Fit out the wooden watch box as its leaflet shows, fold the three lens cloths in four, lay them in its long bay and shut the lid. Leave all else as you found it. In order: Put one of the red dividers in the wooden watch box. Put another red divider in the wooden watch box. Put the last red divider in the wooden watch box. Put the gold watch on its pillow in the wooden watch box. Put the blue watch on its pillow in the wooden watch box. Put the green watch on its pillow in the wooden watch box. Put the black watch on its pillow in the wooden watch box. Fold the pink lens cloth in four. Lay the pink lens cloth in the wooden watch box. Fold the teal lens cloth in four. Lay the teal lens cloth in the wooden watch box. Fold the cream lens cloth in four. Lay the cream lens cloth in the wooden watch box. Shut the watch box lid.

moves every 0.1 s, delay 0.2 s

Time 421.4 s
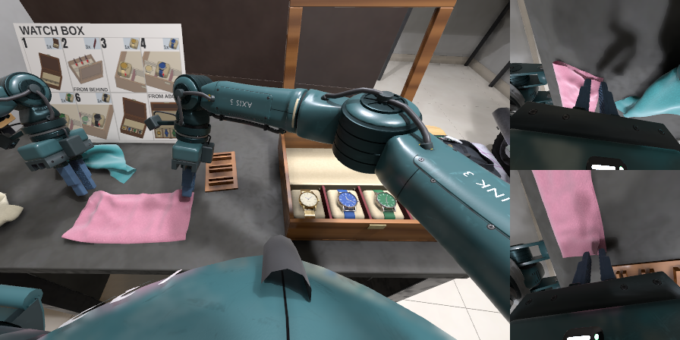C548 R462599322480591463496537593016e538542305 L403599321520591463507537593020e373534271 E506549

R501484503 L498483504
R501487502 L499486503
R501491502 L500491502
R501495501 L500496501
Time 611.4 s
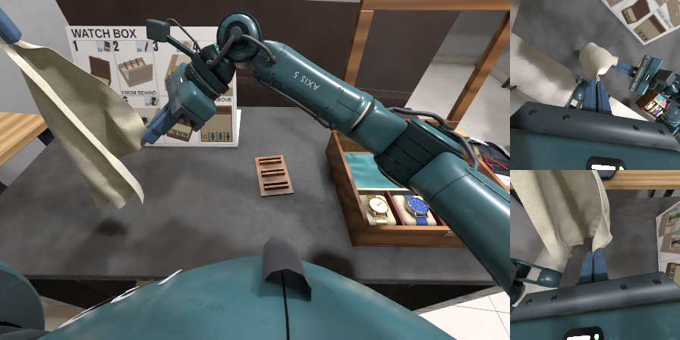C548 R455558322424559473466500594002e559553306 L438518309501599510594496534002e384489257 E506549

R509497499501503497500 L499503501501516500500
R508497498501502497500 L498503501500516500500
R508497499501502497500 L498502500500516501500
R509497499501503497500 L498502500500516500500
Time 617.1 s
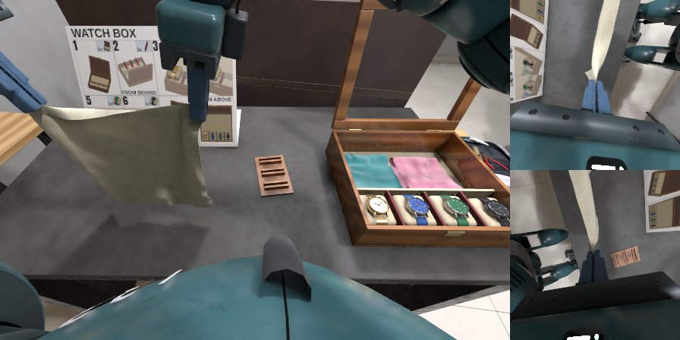C548 R482540311479598500500500600002e563514305 L429538311521598500500500400002e372516260 E506549

hold
hold
hold
hold
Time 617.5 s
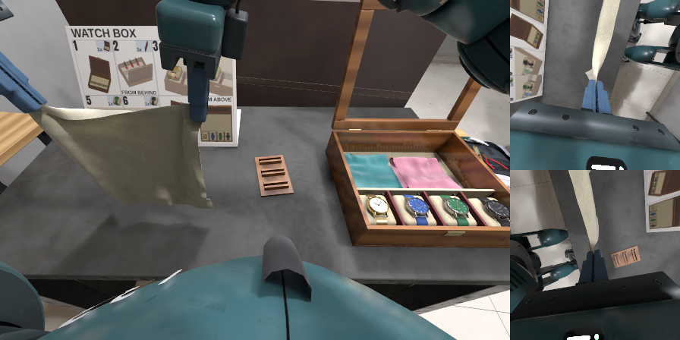C548 R482540311479598500500500600002e563514305 L429538311521598500501500400002e372516260 E506549

hold
hold
R501500500
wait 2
R500501502 L501501503
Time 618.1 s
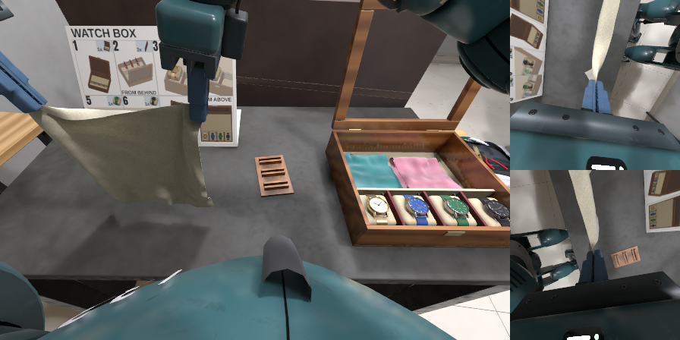C548 R482540311479598500500500600002e563514305 L429538311521598500501500400002e372516260 E506549

R501501505 L501501505
R502501509500499502500 L501501508500500499500
R502501511 L502501510500500498500
R502501511500499503500 L502502511500500498500
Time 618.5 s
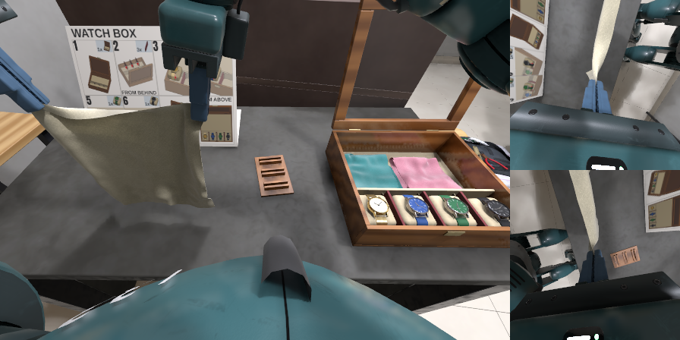C548 R482541312479598500500500600002e563514305 L429538312521598500500499400002e372515260 E506549

R503501511 L502502511500500498500
R503501511501499502500 L502501511501500498500
R502502511501499502500 L502501511
R502502511500499503500 L502502511500500498500
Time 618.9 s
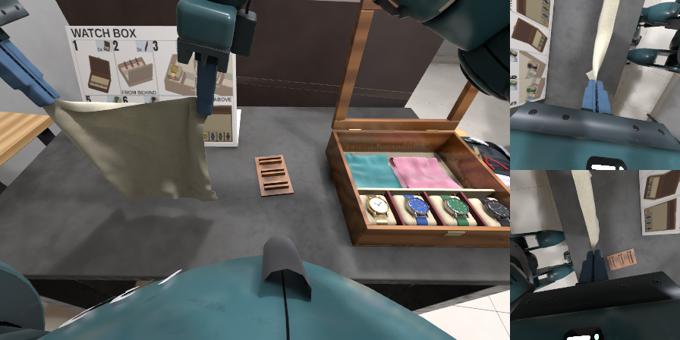C548 R483541317475597500498500600002e565516306 L430539317524597499501499400002e373514262 E506549

R503501511500499503500 L502502511500500498500
R503501511501499503500 L502502510500500498500e502500506
R502501510501499502500 L502501511500500498500e502500507
R502501511500499502500 L502501511500500498500
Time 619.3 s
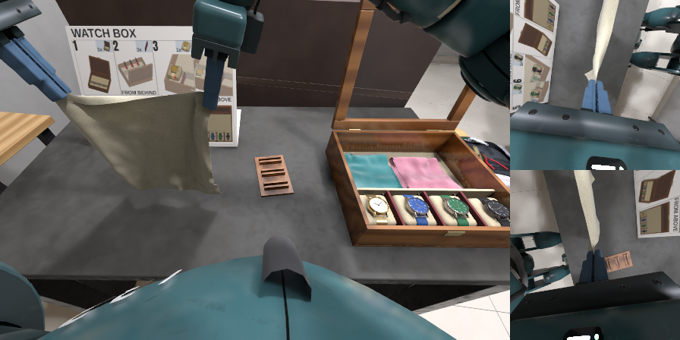C548 R484542321472596500496499600002e566518306 L431540321526596500500500400002e374512264 E506549

R502501511500499502500 L502501511
R503501510500499502500 L502502509500500499500
R502501508501499502500 L501501509500500498500
R501501507501499502500 L501501507
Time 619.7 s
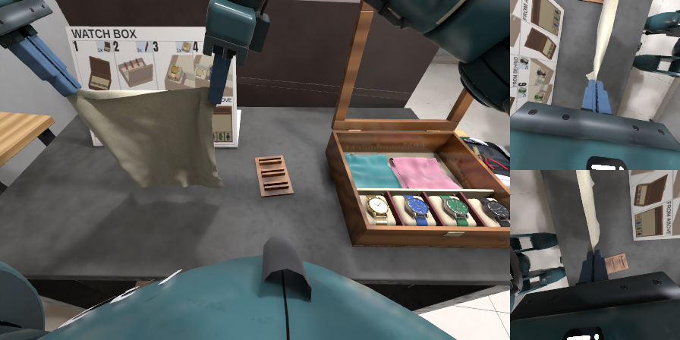C548 R485542326469595500494499600002e568520306 L432540326529596500500500400002e376512267 E506549

R501500505 L501500505
hold
hold
hold
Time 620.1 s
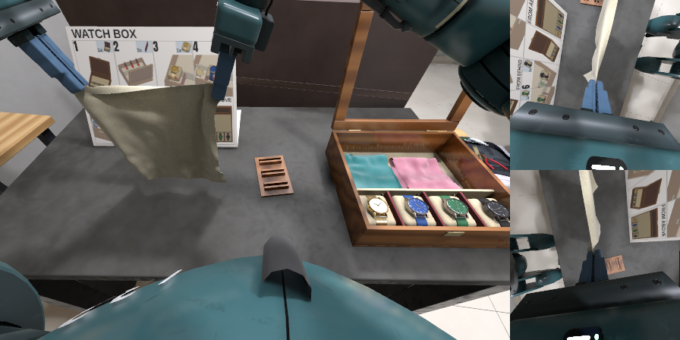C548 R486543329466594500493498600002e569521306 L432541329530595500500499400002e376511268 E506549

hold
hold
hold
hold
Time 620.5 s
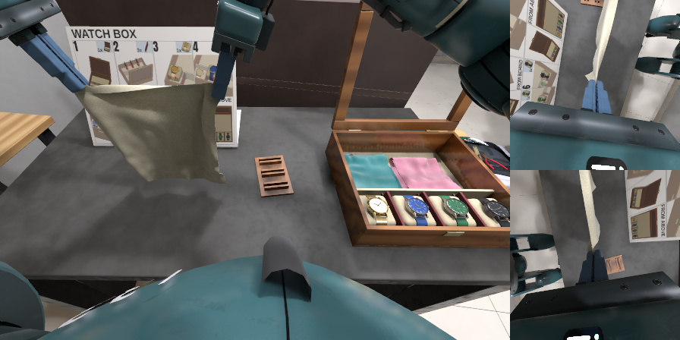C548 R486543329466594500493498600002e569521306 L432541329530595500500500400002e376511269 E506549

hold
hold
hold
hold
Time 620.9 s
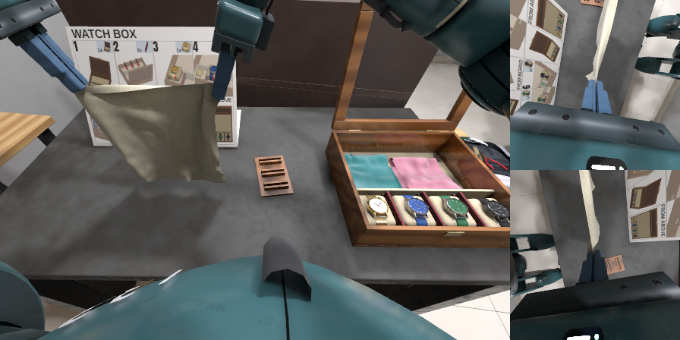C548 R486543329466594500493498600002e569521306 L432541329530595500500500400002e376511269 E506549

hold
hold
hold
hold
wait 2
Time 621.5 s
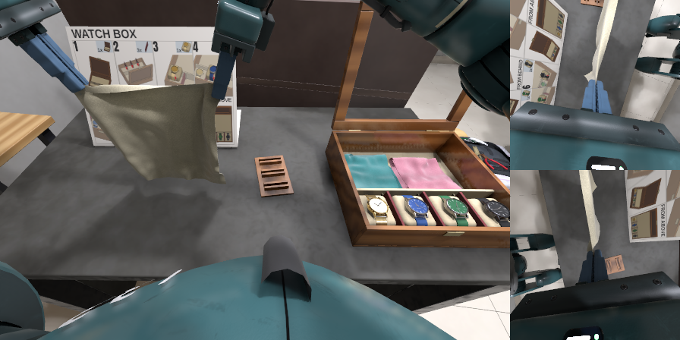C548 R486543329466594500493498600002e569521306 L432541329530595500500500400002e376511269 E506549

hold
hold
hold
R500502500 L500502500
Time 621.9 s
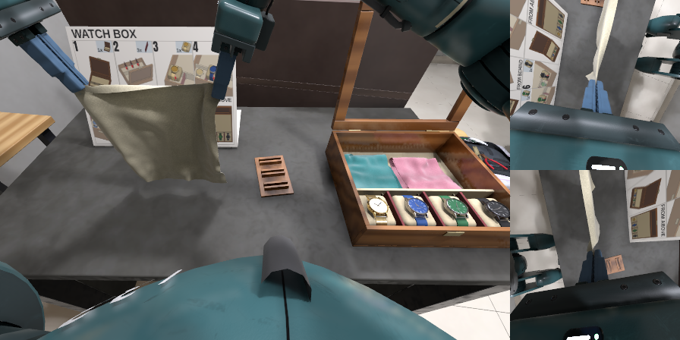C548 R486543329466594500493498600002e569521306 L432541329530595500500500400002e376511269 E506549

R500505500 L500505500
R500507501 L500508500
R500508501 L500509500
R500509500 L500509501
R500509500 L500509500
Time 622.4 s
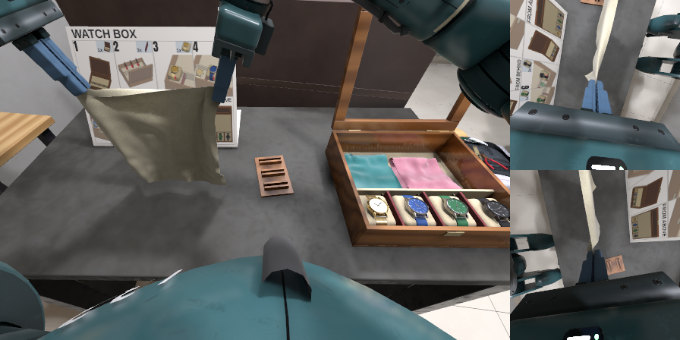C548 R486544329466594500493498600002e569522306 L432543329530595500500500400002e376511268 E506549

R500508500 L500509499
R500508499 L500508499
R500508497 L500508498
R501508496 L500507496
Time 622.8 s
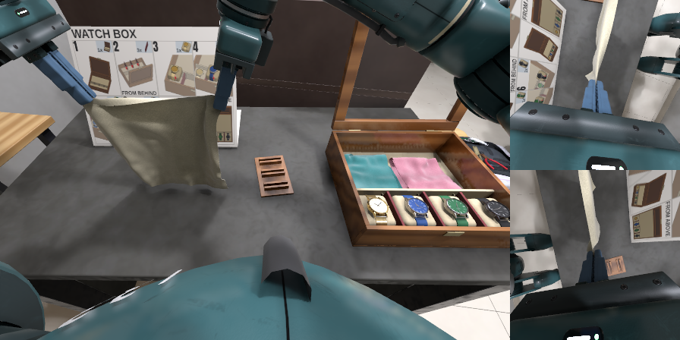C548 R486548329466594500493498600002e570524307 L432547329530595500500499400002e375513268 E506549

R500507495 L500507495
R500507494 L500507494
R500507493 L499508493
R500507492 L500508492
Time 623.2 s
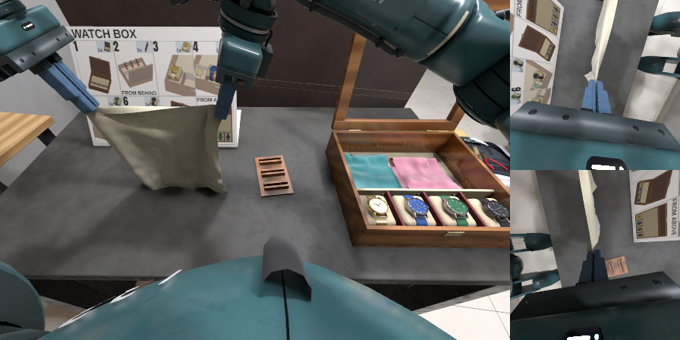C548 R486552328466594500493498600002e571526307 L432550328530595500500500400002e374515267 E506549

R500508491 L500507491
R500508490500501501500 L500507490501500500500
R500508489 L500508489
R500508489500501500500 L500508489
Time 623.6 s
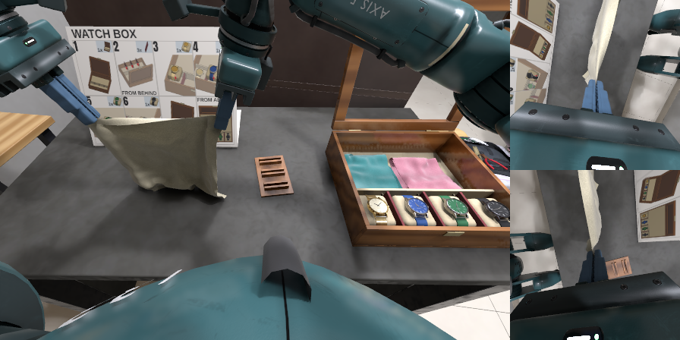C548 R486555324466594500493498600002e572527307 L432553324531595500500500400002e373518264 E506549

R500508489 L500508489
R500509489 L500509489500500500500
R500510488500501500500 L499510488
R500510488 L499511488
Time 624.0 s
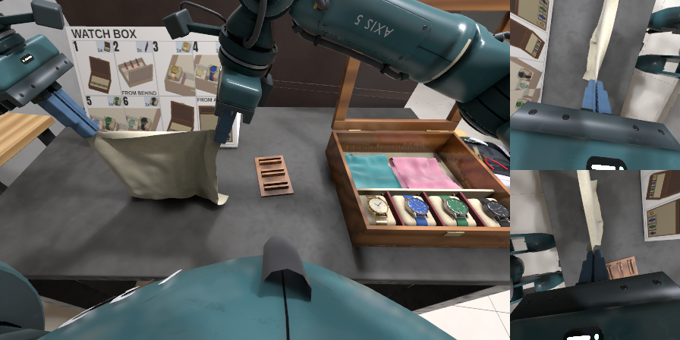C548 R486558320466594501495497600002e574529306 L432557320531595501501501400002e371522261 E506549

R500511488500501500500 L500511487
R500512487 L500512487
R500512486499501500500 L500513487
R500512487 L500513487
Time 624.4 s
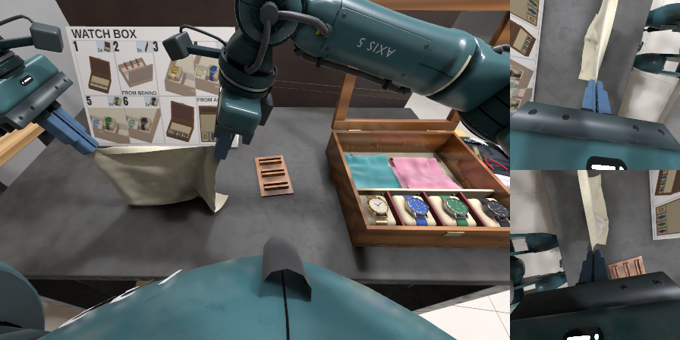C548 R486563315466594501496497600002e576532306 L432561314531595501501501400002e369527257 E506549

R500512487 L500512486
R500513486500501500500 L500512486
R500513486499501500500 L500512487
R500512487499501500500 L500513487
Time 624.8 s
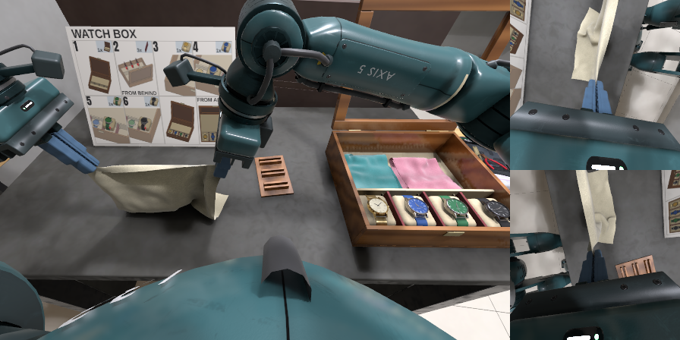C548 R486568309466594501497498600002e577534306 L432567309531595501501501400002e368533253 E506549

R500512487 L500513487499500500500
R500512487499501500500 L499512486
R500513487 L499512486
R500512487 L500513487
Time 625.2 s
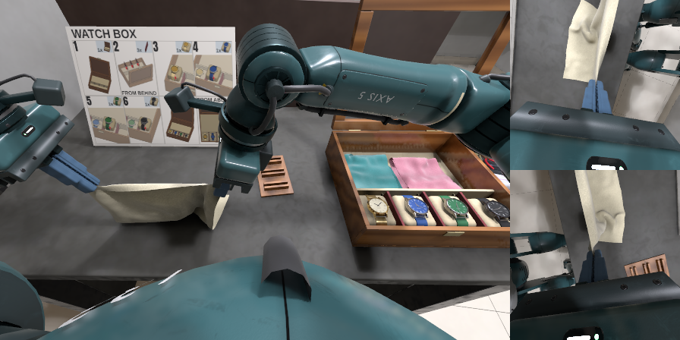C548 R486574303466594500498499600002e577537306 L432572303531595501501500400002e367540248 E506549

R500511487500501500500 L500512488
R500510489 L500510489e501509489
R500508492 L500508492
R500506494 L500506494
